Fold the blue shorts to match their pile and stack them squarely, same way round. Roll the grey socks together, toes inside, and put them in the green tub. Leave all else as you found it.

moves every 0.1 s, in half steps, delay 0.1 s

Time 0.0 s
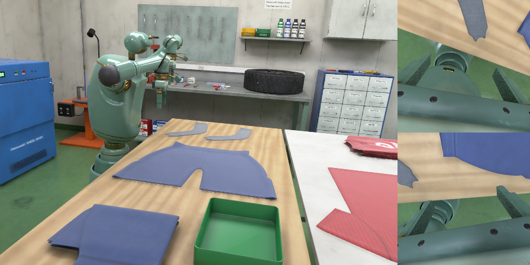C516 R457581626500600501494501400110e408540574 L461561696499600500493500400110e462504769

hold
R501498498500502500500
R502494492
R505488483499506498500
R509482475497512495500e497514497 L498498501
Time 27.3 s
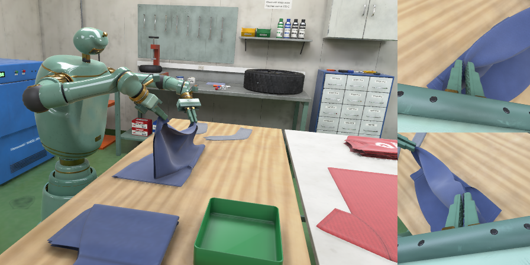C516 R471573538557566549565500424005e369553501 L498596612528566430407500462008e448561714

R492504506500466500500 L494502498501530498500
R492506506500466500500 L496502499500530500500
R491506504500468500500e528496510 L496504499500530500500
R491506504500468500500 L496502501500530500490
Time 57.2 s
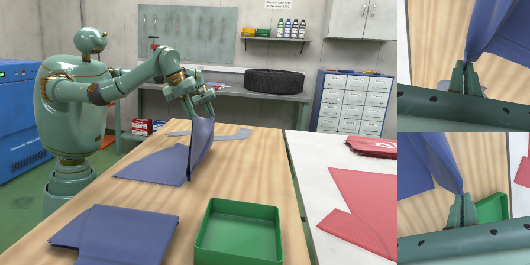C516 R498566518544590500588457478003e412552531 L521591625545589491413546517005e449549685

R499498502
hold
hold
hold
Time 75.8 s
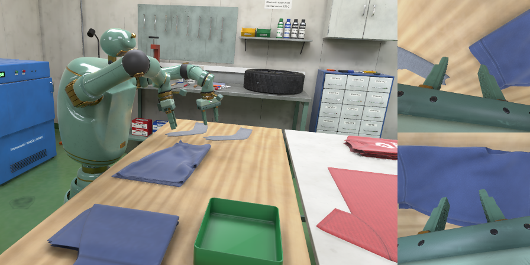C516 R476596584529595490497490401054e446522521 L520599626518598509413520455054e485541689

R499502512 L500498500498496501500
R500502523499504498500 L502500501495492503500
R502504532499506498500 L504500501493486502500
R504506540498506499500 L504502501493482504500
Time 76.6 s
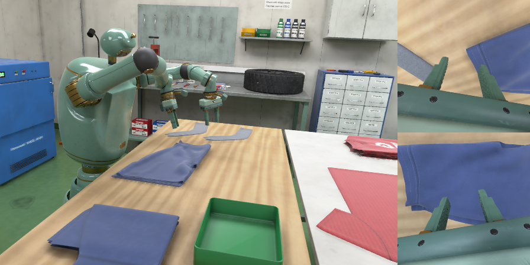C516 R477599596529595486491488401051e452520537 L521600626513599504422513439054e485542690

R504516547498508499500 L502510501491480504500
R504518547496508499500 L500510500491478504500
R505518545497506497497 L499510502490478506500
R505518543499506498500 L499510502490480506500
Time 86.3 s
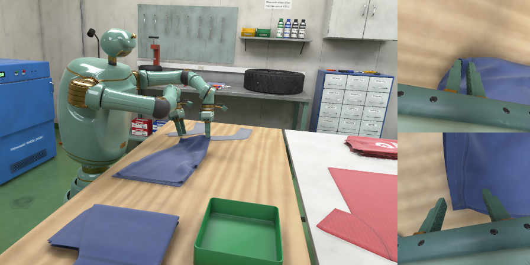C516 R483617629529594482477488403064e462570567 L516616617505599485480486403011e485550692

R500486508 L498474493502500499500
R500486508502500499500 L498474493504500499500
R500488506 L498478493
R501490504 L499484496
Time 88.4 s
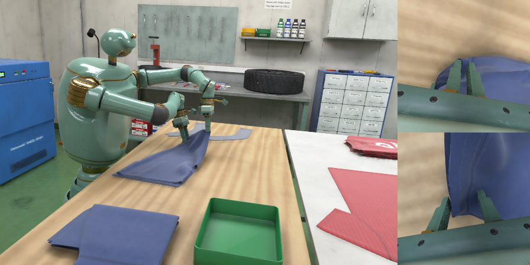C516 R489627628529594483477489403047e460578566 L516608615506599488480490403011e485545689

R498524491
R497518495500500500500
hold
hold
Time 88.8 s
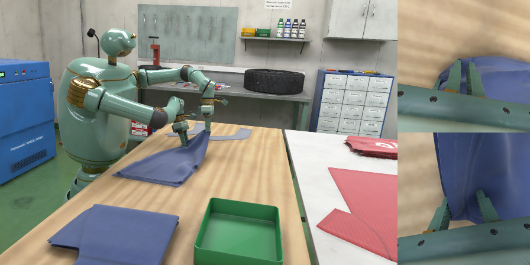C516 R489632626529594482477489403044e459581564 L516608615506599488480490403011e485545689

R500504500
R500504500500500500503 L500498500
hold
hold
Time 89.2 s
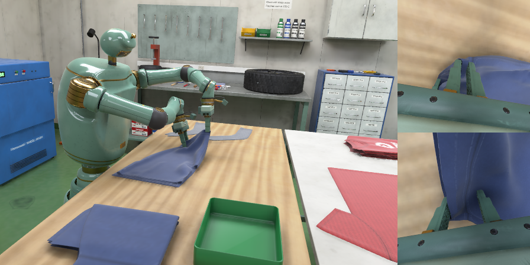C516 R489632626529594483477490403046e459581564 L516607615506599488480490403011e485545689

R499504498493500502494
R498502493491502504490
R498504493491502504500
R498504493493502502497
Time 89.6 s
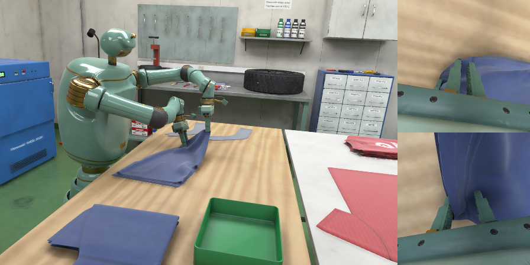C516 R489632626528594480477487404037e459580565 L516607615506599488480490403011e485545689

R498504493494502500500
R498504493494502500495
R498504493493502502500
R498504493493502502496
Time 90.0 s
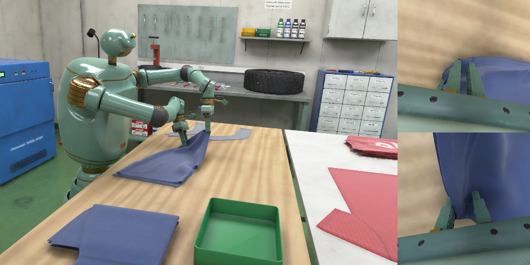C516 R489632625528593477476483404029e460579566 L516607615506599488480490403011e485545689

R500504494493502502500
R500504492493502502495
R498504491491502502500
R498502493491504502496
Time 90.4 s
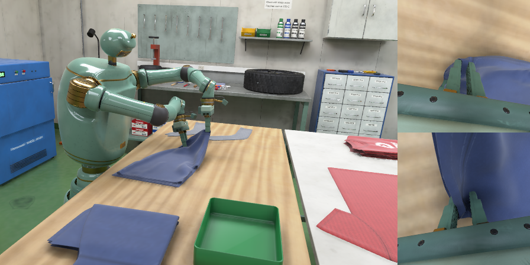C516 R489632624526593473475479406021e460578567 L516607615506599488480490403011e485545689

R498504493489504503500
R498502493489504503491
R498502493493502502491
R498502493498500501494e498506501
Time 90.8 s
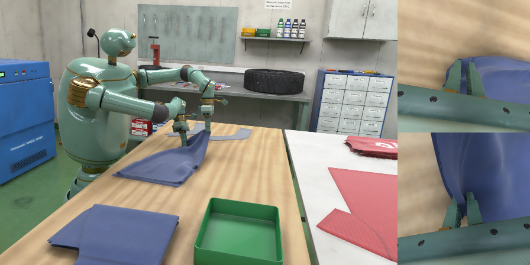C516 R488632623524591466473473408012e460576570 L516607615506599488480490403011e485545689

R499502496498500499494
R499502498500500500495
hold
hold
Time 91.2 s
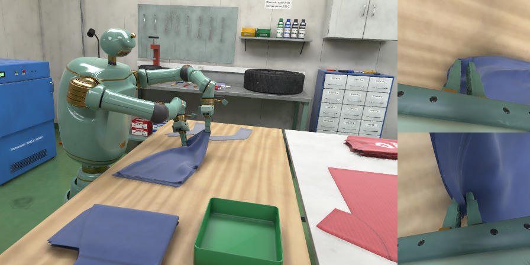C516 R488632622524590465473471408011e459576570 L516607615506599488480490403011e485544689

hold
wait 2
R498494499500500500500 L499494496
R497486497502500499500 L498488491502500499500
R495474495507498498500 L497480487504500499500
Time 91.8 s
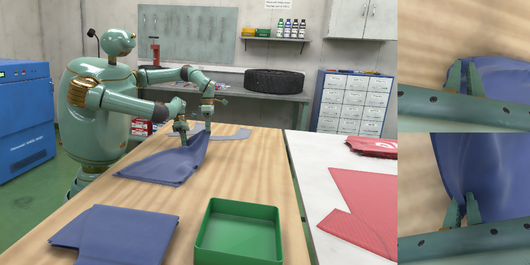C516 R488631622524591465473472408011e460576570 L516607615506599488480490403011e485544688

R493464494509496498500 L496476484504500499500
R493460494508496500500 L494474482504500499500
R494460492509498498500 L494474482504500499500
R494462490509498496500e505486466 L495472480504500499500
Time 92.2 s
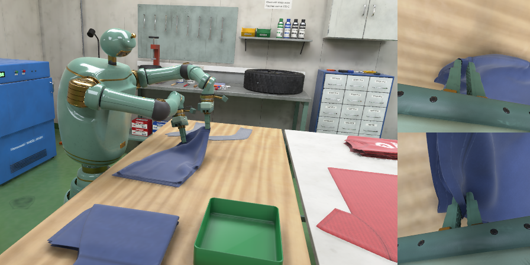C516 R487624621526592471475478406011e461572565 L515603611506599492480493402011e485541684

R495462488510496494500 L495472480504498499500
R493462486510496492500 L495474480504498499500
R494462484508496492500 L497474481504500499500
R494464482508496492500 L494474482504500499500
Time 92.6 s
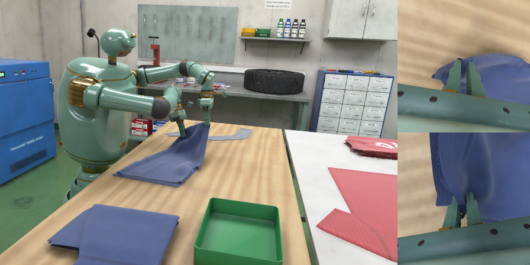C516 R486615618531593480477488404011e463568557 L514596607507600496481497402011e485536678

R494466484508496492500 L494474482502500499500
R493474486508498494500 L497478487502500499500
R494482490505498497500e499500481 L498486491502500499500
R497490495 L499494496
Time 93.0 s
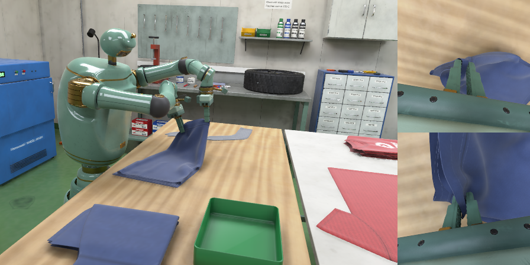C516 R485609614537592487478495402011e463565549 L514591603508600498481500402011e484533673

hold
R500500500 L498496499
hold
hold
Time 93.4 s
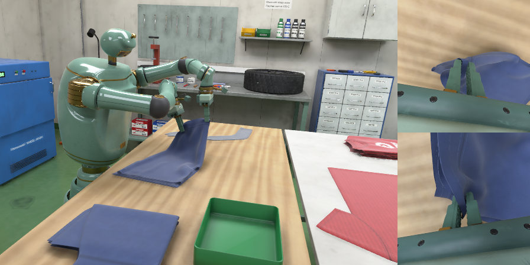C516 R485608614537592487479495402011e463565548 L513591603508600498481500402011e484533672

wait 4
R499498504501500498518
R500498506501500498539
R500500508
R500500508500500500522
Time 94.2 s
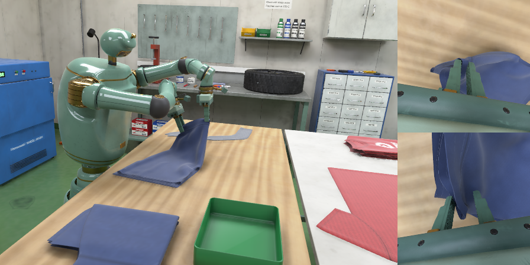C516 R485608614537592487479495402049e463565549 L513591603508600498481500402011e484533672

R500500506
R500498506
R495498509499500496500
R493500511496500491503
